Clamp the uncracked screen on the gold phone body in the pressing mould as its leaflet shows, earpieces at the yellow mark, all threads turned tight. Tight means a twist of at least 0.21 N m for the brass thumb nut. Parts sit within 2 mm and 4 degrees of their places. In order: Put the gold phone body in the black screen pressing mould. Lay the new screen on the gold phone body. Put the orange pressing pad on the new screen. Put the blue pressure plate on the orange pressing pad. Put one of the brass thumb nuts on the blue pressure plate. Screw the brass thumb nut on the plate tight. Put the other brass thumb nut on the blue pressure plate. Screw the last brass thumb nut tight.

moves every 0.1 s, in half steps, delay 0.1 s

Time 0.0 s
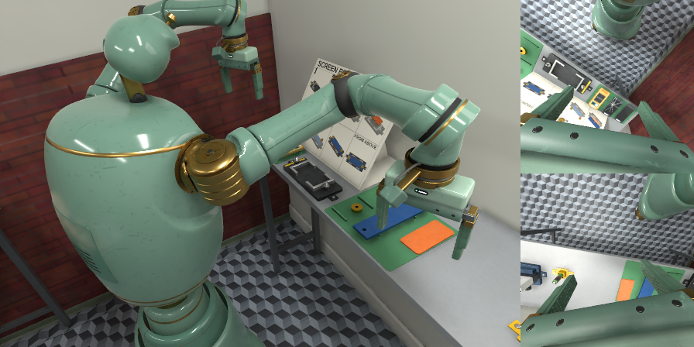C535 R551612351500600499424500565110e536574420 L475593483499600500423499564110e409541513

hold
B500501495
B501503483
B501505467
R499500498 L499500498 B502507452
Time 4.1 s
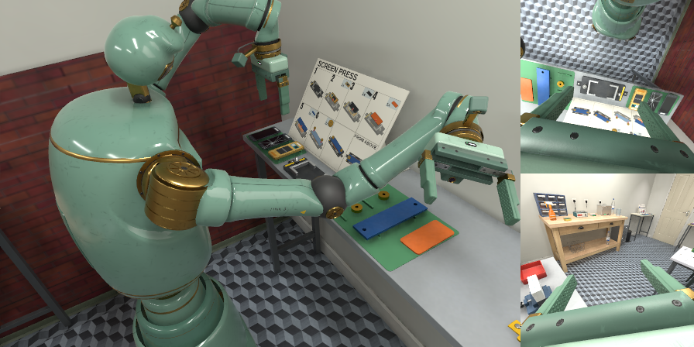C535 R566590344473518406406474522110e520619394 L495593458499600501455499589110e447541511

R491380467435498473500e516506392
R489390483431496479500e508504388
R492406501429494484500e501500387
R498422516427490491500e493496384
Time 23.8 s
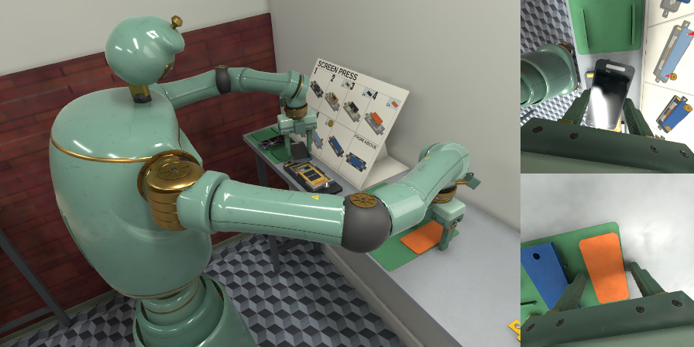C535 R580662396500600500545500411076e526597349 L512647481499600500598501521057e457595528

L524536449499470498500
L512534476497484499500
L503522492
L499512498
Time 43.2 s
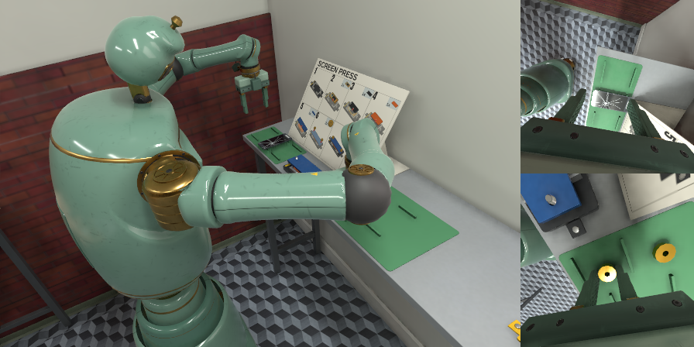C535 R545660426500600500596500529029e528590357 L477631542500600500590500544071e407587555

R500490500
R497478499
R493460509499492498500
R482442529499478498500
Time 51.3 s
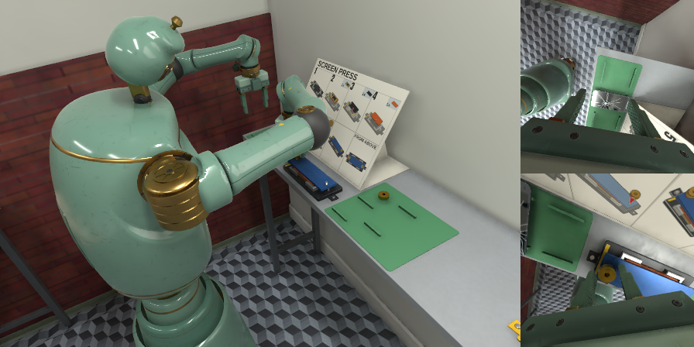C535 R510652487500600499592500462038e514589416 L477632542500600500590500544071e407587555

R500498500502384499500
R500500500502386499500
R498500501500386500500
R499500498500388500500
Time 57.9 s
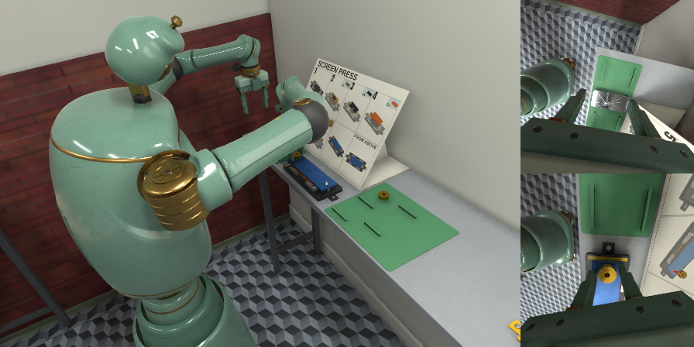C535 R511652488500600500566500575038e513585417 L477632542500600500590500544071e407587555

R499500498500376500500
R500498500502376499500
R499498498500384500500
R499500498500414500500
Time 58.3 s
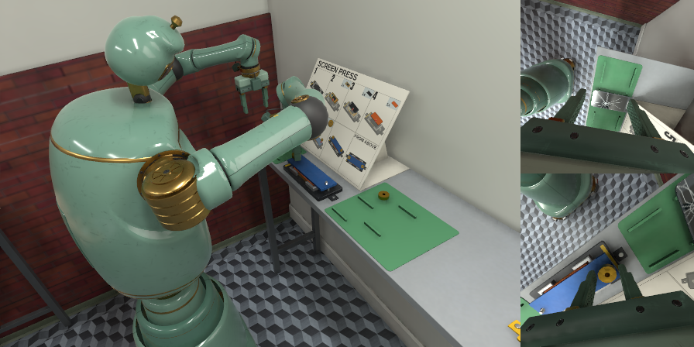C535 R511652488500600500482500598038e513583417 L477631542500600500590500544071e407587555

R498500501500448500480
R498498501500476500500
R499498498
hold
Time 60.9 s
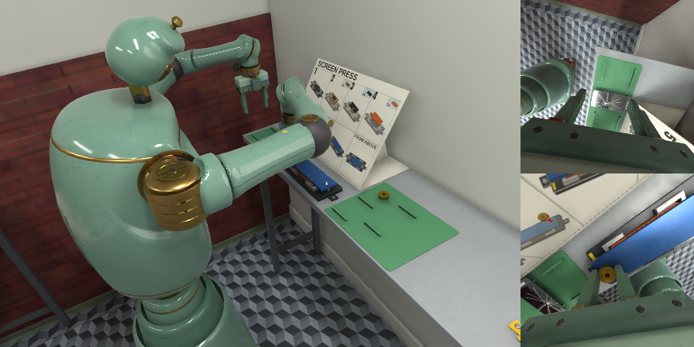C535 R510653487500600500495500400027e514594416 L477631542500600500590500544071e407587556

R502496499500622500500
R502496499500624500500
R502496499498622501500
R502496499499622503500
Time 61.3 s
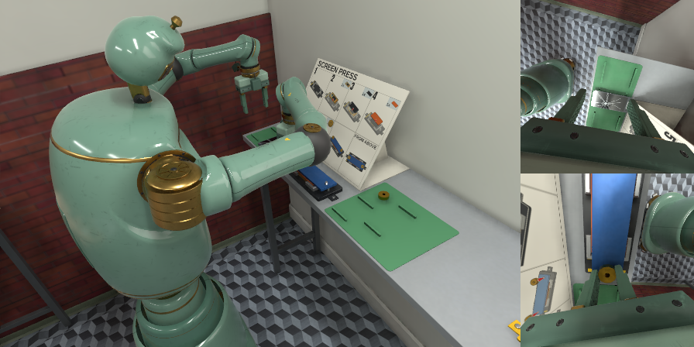C535 R510653487500600500419501441027e514599415 L477631542500600500590500544071e407587555

R502496499501618502500
R502496499500588500500
R502494499500552500511
R502494499500524500500
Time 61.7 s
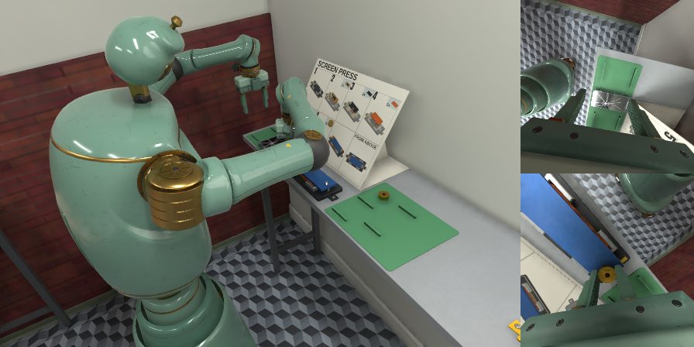C535 R510653487500600500400500510027e513603415 L477631542500600500590500544071e407587555

R500496500
hold
R497500499500490500500
R497500499500450500500
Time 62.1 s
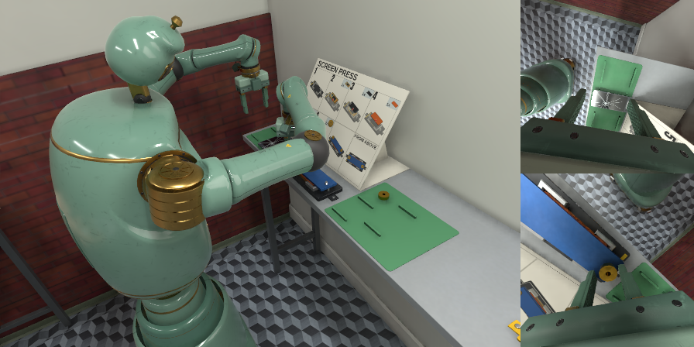C535 R511652488500600500401500516038e513604416 L477632542500600500590500544071e407587555

R499500498500404500500e502488499
R498498501500380500500
R497498499502376499500
R499498498502378499500
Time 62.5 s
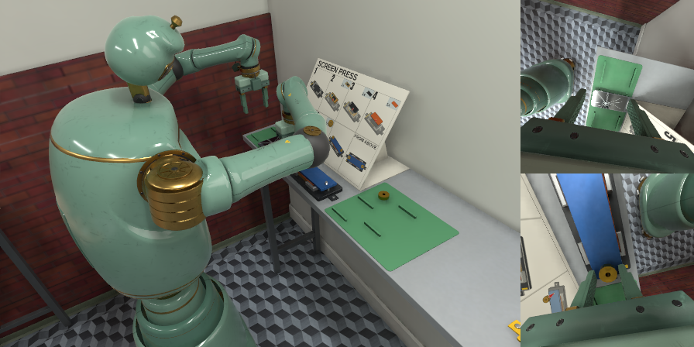C535 R510652488500600500419500441038e514600416 L477631542500600500590500544071e407587555

R499500498502376499500
R500500500502376499500
R498498501502376499500
R499498498502378499500
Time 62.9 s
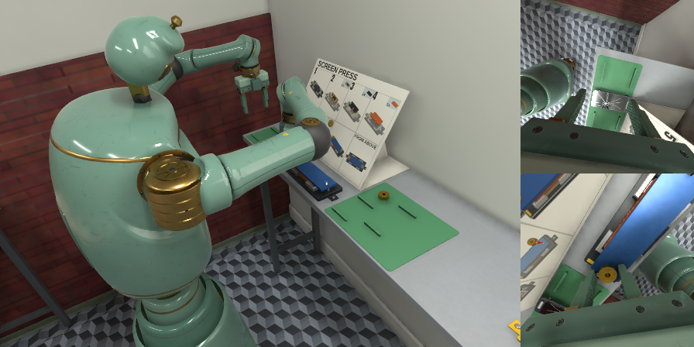C535 R511653488500600500485500401038e514596415 L477632542500600500590500544071e407587555

R499498498502376499500
R499500498500378500500
R500498500502378499500e499488503
R498498501502378499500
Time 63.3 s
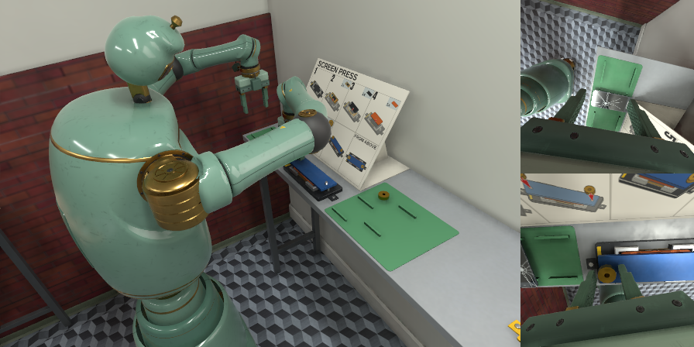C535 R511653487500600500567500426038e514591416 L477631542500600500590500544071e407587555

R499498498502376499500
R499500498502376499500
R499500498502378499500
R500498500502376499500
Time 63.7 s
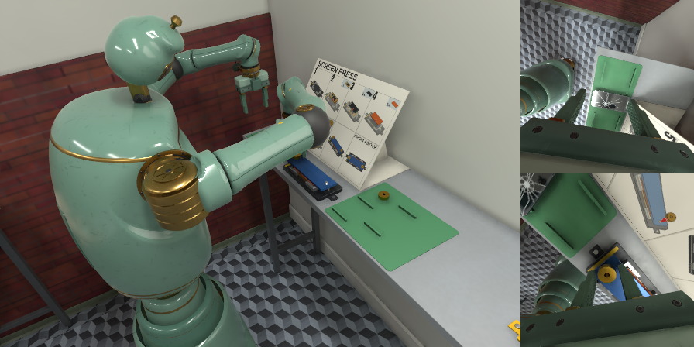C535 R511653487500600500600500507038e514588416 L477631542500600500590500544071e407587555

R500498500500378500500
R499498498500378500500
R497500499502378499500
R499500498502378499500
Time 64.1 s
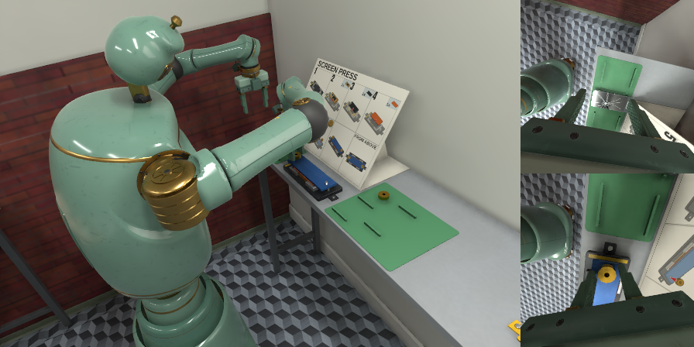C535 R510653487500600500547500588038e513584417 L477632542500600500590500544071e407587555

R500498500502378499500e500496500
R499498498500378500500
R499500498500382500500
R500498500500412500500
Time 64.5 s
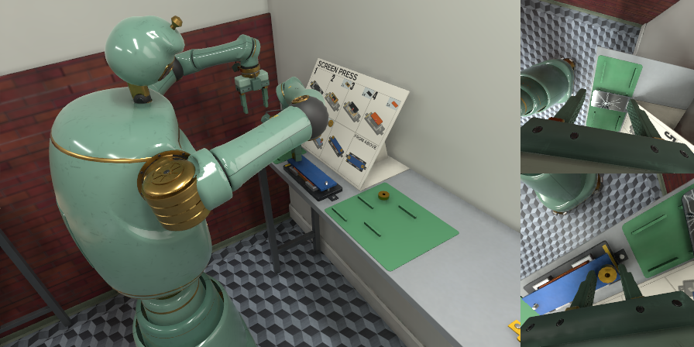C535 R511652487500600500472500596038e513583417 L477632542500600500590500544071e407587555

R498498501500448500480
R500498500500476500500
hold
hold
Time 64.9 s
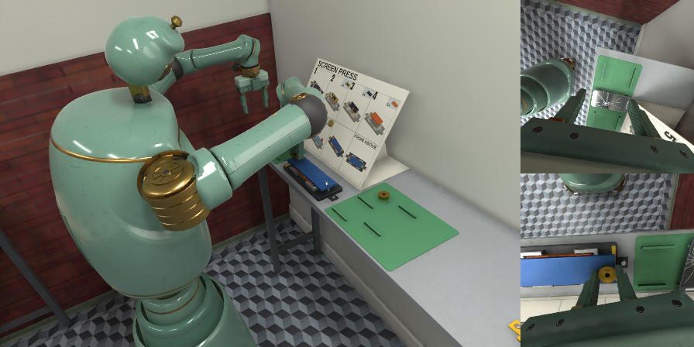C535 R511652488500600500441500581027e513582417 L477631542500600500590500544071e407587555

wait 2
R499500498500550500500
R499500498500600500500
R499500498498622501500
R499500498498624501500
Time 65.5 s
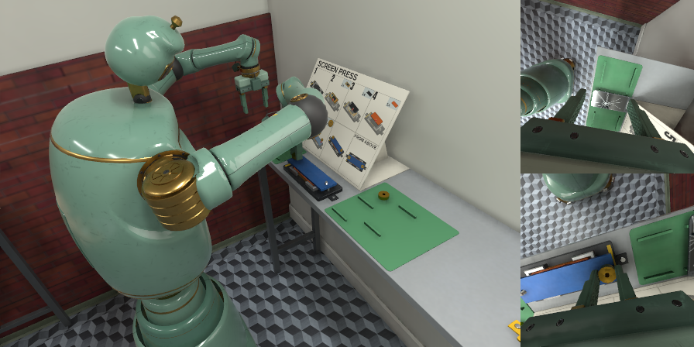C535 R511652488500600500472500596027e513583417 L477631542500600500590500544071e407587555

R499498498498624501500
R500498500498624501500e502514499
R500498500498622501500
R500498500498622501500
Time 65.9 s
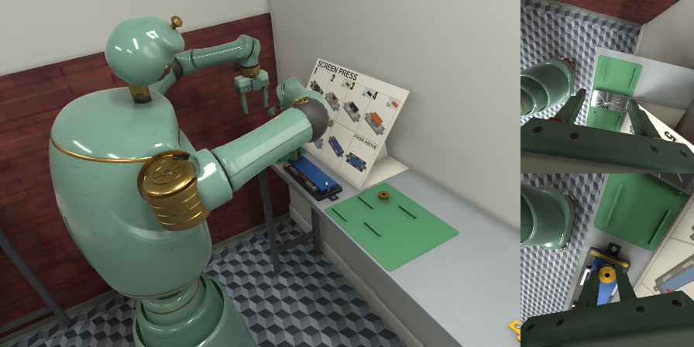C535 R511652487500600500558500582027e513585417 L477631542500600500590500544071e407587555

R500498500498624501500
R500498500498624501500
R500498500498622501500e502520495
R500498500498622501500
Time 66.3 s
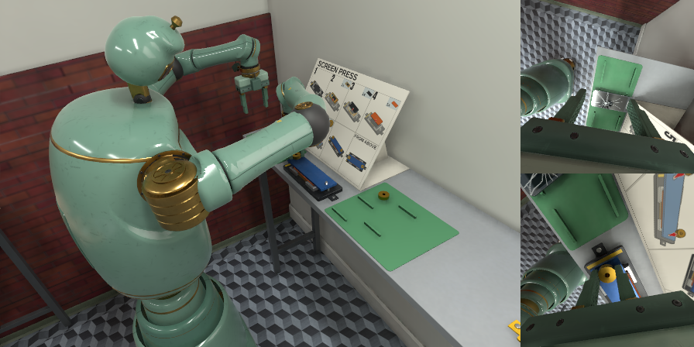C535 R510653487500600500600500506027e514587416 L477631542500600500590500544071e407587555

R500498500500624500500
R500498500500624500500
R500498500500624500500
R500498500500622500500
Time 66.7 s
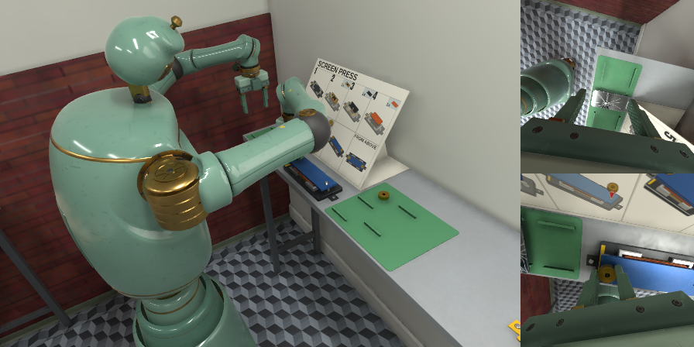C535 R510653487500600500567500426027e514591416 L477631542500600500590500544071e407587555

R500498500498622501500
R500498500499622503500e500524500
R500498500498624501500
R500496500500624500500
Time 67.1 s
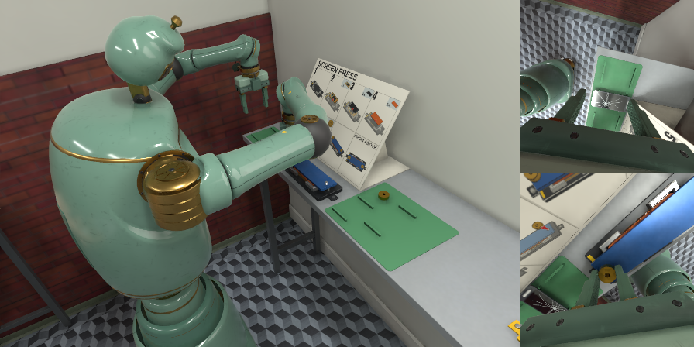C535 R510653487500600500484500401027e514595415 L477631542500600500590500544071e407587555

R500496500500624500500
R500496500498622501500
R503496501499622503500
R503496501501616502500e493526503
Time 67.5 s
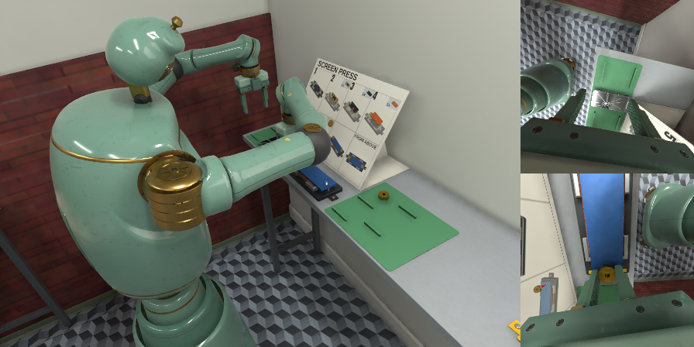C535 R510653487500600500413500451027e514600415 L477631542500600500590500544071e407588556

R503496501500588500500
R503496501500554500511
R503496501500524500500
R500498500
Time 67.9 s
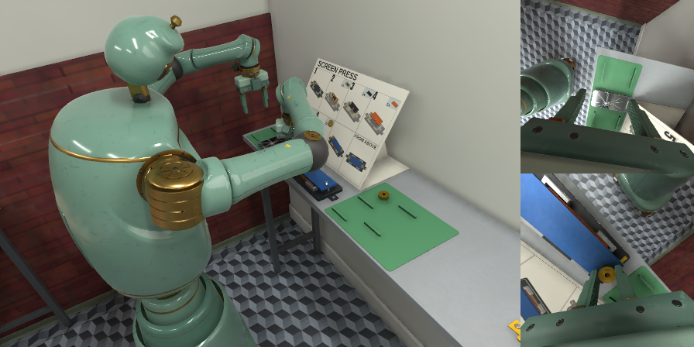C535 R511653487500600500401500513035e513604416 L477631542500600500590500544071e407587555

hold
R497498499500490500500
R497498499500450500500
R497500499502404499500
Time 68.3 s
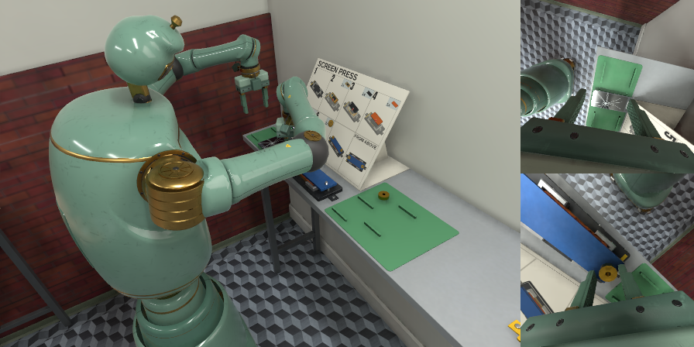C535 R511653488500600500401500514038e513604416 L477632542500600500590500544071e407587555

R499500498502382499500
R499500498500376500500
R500498500502378499500
R497498499502378499500
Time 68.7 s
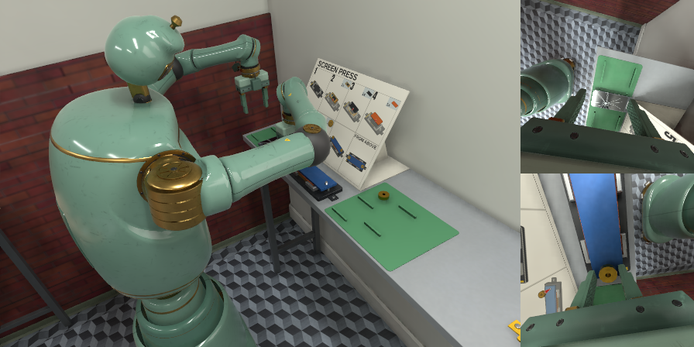C535 R511653487500600500420500441038e514599416 L477631542500600500590500544071e407587555

R497498499502378499500
R499498498502376499500e502484504
R499500498500378500500
R499500498502376499500
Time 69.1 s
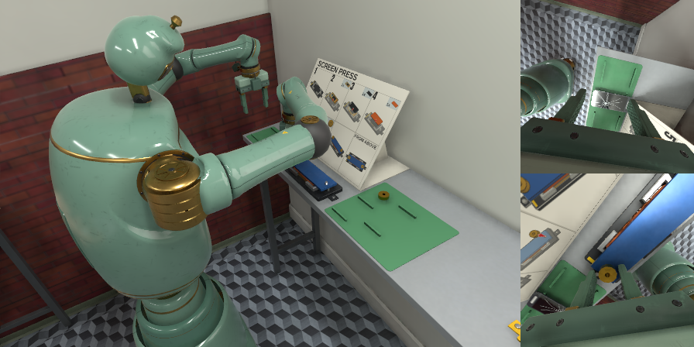C535 R510653487500600500496500400038e514595415 L477631542500600500590500544071e407587555

R498498501502378499500
R500498500502376499500
R499498498502376499500
R499498498502376499500
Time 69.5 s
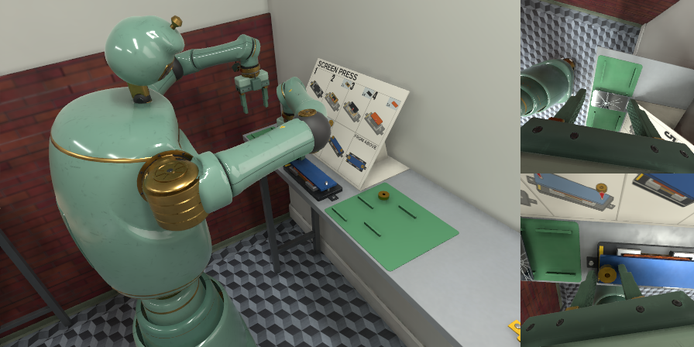C535 R511653488500600500575500434038e514591416 L477631542500600500590500544071e407587555

R499498498500378500500
R498498501500378500500
R498500501502378499500
R499500498502376499500e500494500
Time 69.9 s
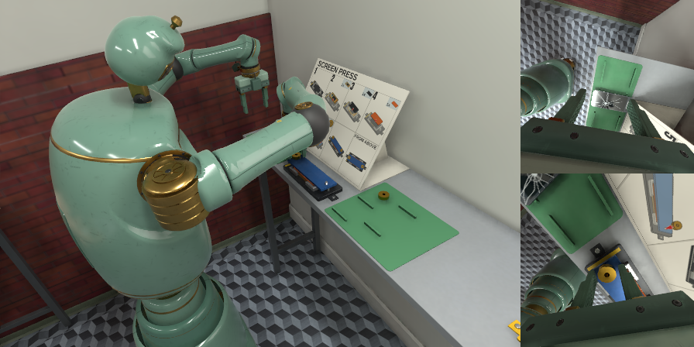C535 R511653487500600499598500517038e514587417 L477631542500600500590500544071e407587555

R501498497502378499500
R499498498500376500500
R500498500500376500500
R498500501500378500500
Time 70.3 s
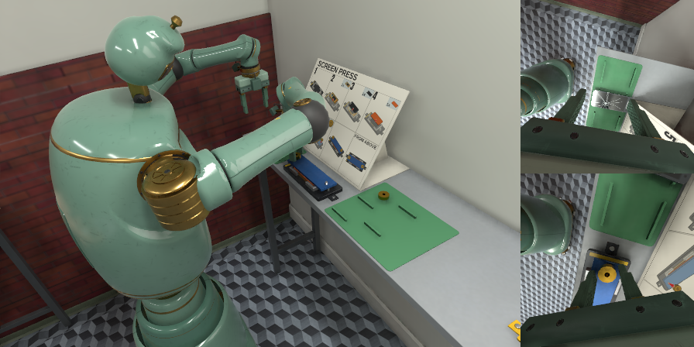C535 R511653487500600500547500588038e513585417 L477631542500600500590500544071e407587555

R499500498500376500500
R499500498500382500500
R500498500501414502500
R500498500501448502480
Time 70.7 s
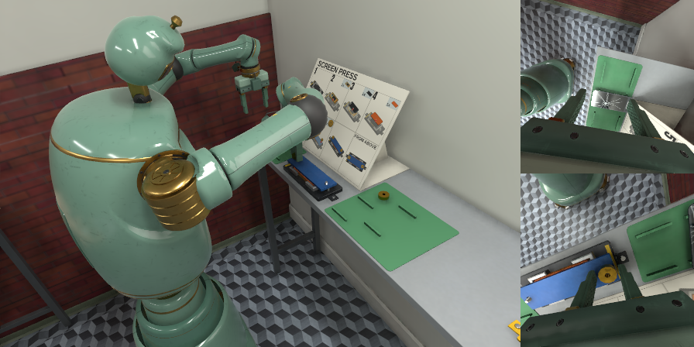C535 R511653487501600500462501593038e513582417 L477631542500600500590500544071e407587555

R497498499500476500500
hold
hold
hold
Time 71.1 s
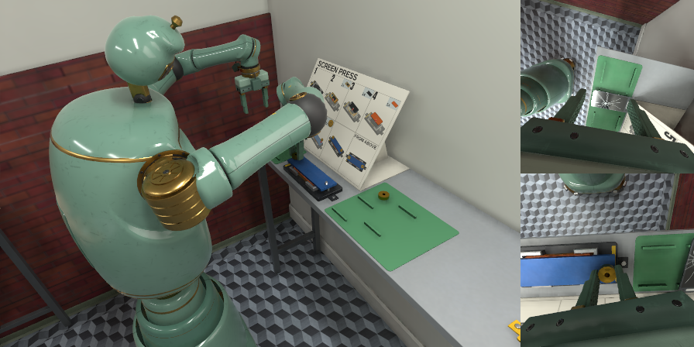C535 R511653488500600500441500581027e512582417 L477632542500600500590500544071e407587555

hold
R499498498500544500500
R499498498500590500500
R499498498500612500500e506516498
R499498498498612501500
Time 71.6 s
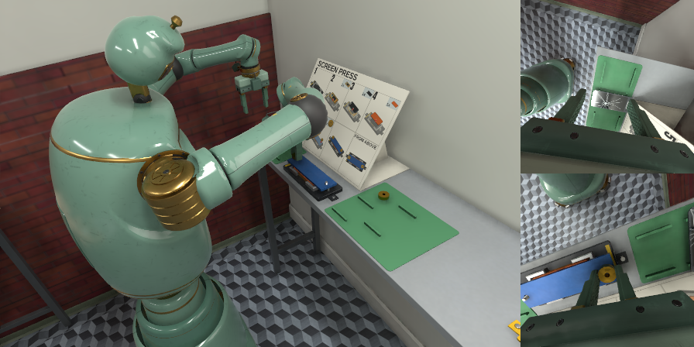C535 R511653488500600500479500598027e513583417 L477631542500600500590500544071e407587555

R499498498498610501500
R499498498498612501500
R499498498498610501500
R498498501498610501500
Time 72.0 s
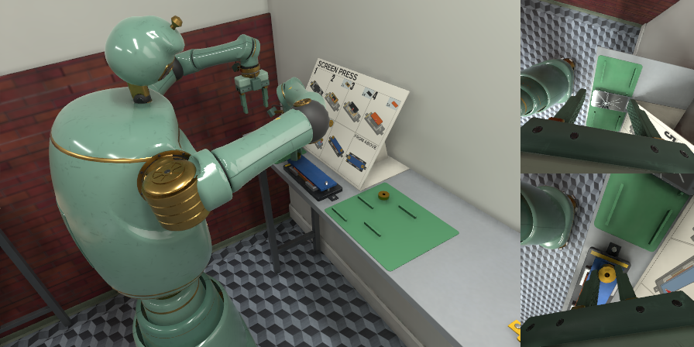C535 R511653487500600500555500583027e514585416 L477631542500600500590500544071e407587555

R498498501498612501500
R500498500498610501500
R500498500498610501500
R500498500498612501500
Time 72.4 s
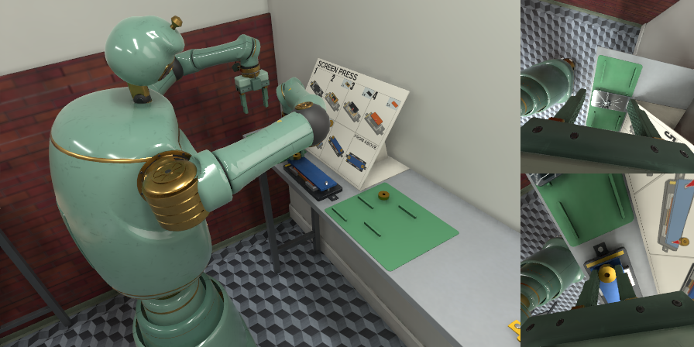C535 R511653487500600500598500518027e514587416 L477631542500600500590500544071e407587555

R500498500498612501500
R500498500500612500500e502520499
R500498500500610500500
R500498500500608500500
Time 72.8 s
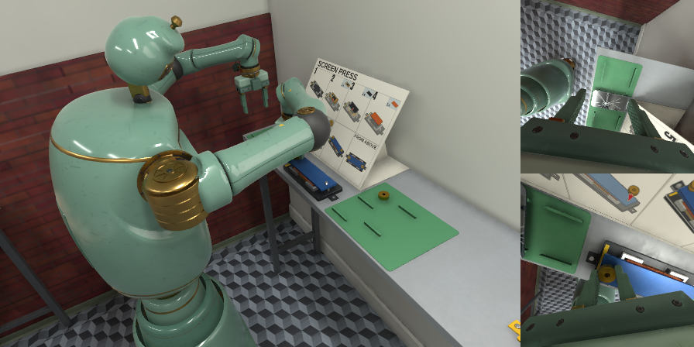C535 R510653487500600500581500441027e514590416 L477631542500600500590500544071e407587555

R501498502501588502500
R501498502501570502500
R500498500500558500500
R500496500500556500500
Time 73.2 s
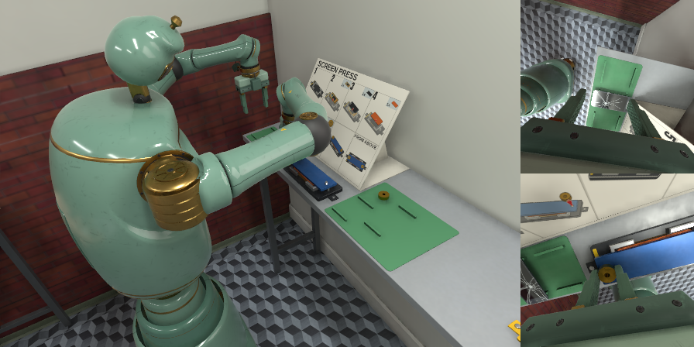C535 R510653487500600500533500406027e514593416 L477631542500600500590500544071e407587555

R502496499500556500500
R502496499500558500500
R502496499500558500500
R502496499498556501500
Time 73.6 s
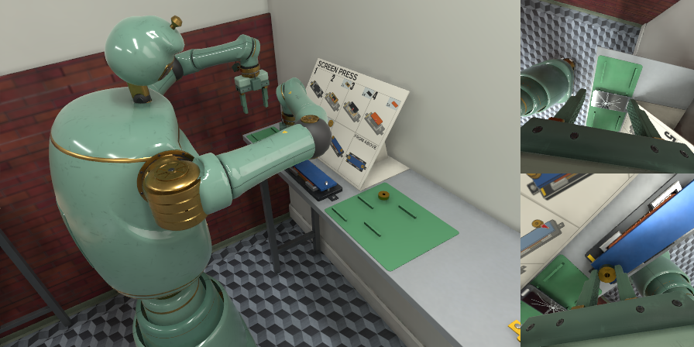C535 R510653487500600500492500400027e514595415 L477631542500600500590500544071e407587555

R502496499498556501500
R502496499500554500500
R499498498500488500500
hold
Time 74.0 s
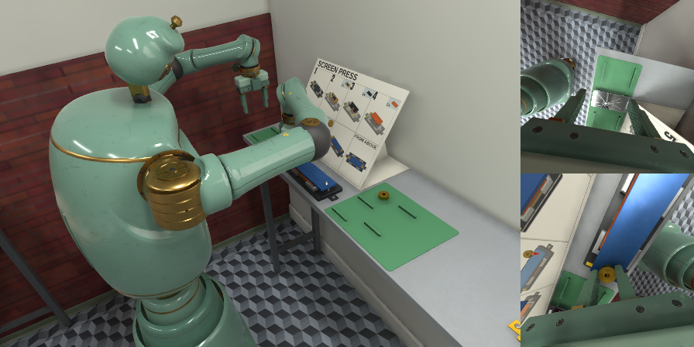C535 R510653487500600500459500409028e514596415 L477631542500600500590500544071e407587555

hold
hold
hold
R497498499500508500500
R497498499500516500500
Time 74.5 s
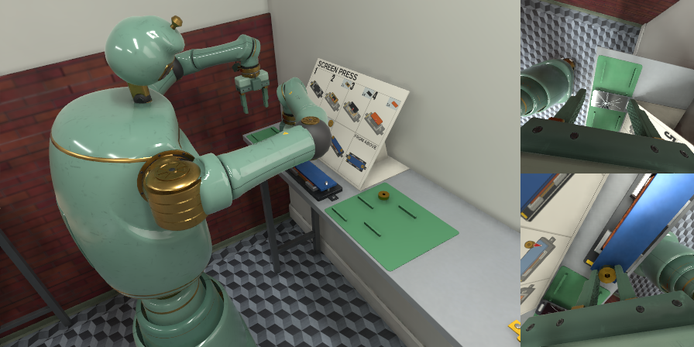C535 R511653487500600500472500404027e514595415 L477632542500600500590500544071e407587555

R497498499500514500500
R497498499500508500500
hold
hold
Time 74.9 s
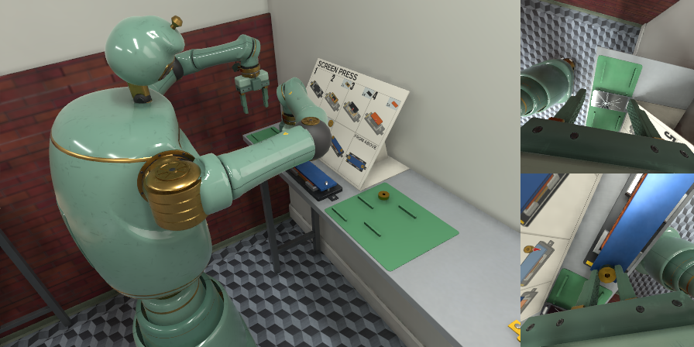C535 R510653487500600500465500406027e514596415 L477632542500600500590500544071e407587555

R497498499500502500516
hold
hold
R500500500500502500500
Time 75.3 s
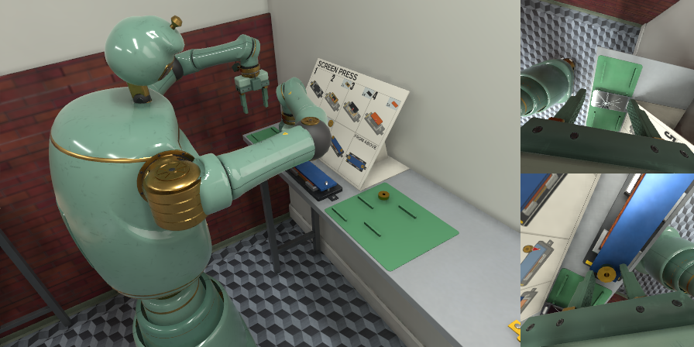C535 R510653487500600500465500406043e514596415 L477631542500600500590500544071e407587555

R500498500
R500486500
R503472492500504500500
R516462465500518500500
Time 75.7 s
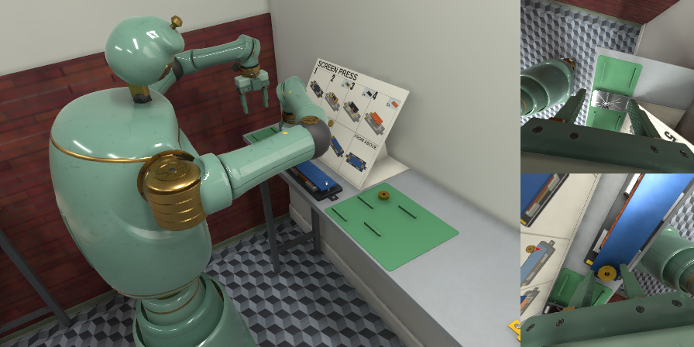C535 R510651487500600500464500407043e514595416 L477632542500600500590500544071e407587555

R532462437500534500500
R547472409500548500500
R555484393498558501500
R559494387498562501500
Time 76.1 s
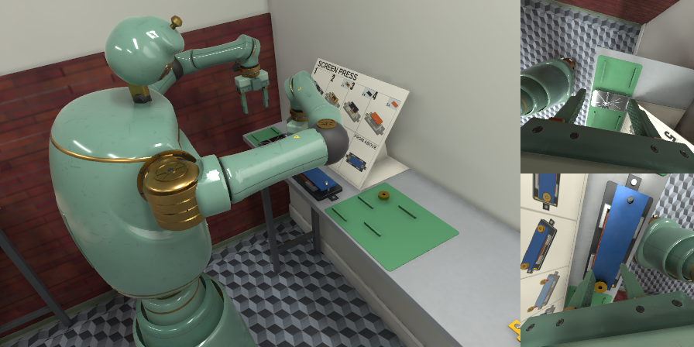C535 R518645473500600501440501420043e521592404 L477631542500600500590500544071e407587555

R561498390498562501500
R568500392498562501500
R575500400498560501505
R590500413498558501500
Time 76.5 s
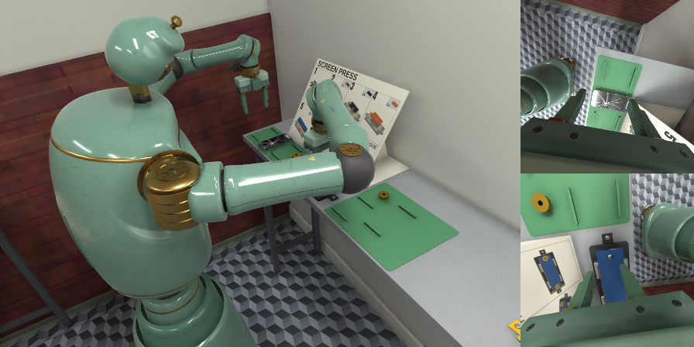C535 R531644450500600501411500454043e528594381 L477631542500600500590500544071e407587555

R602500434498552501500
R611506460498542501500
R614514483500532500500
R594534498499524498500
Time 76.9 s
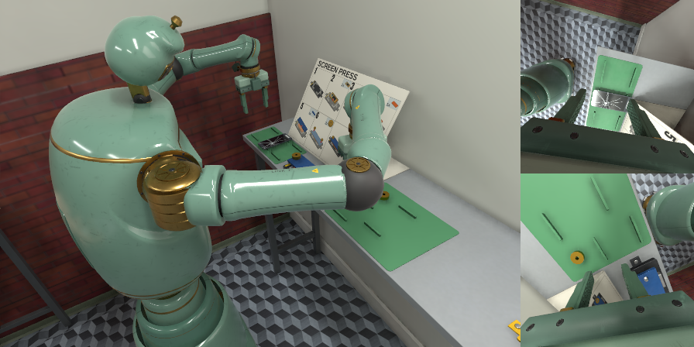C535 R553645438499600500401499487048e529594370 L477631542500600500590500544071e407587555

R567552500499516498500
R535550501
R513536501501502497500
R503522501
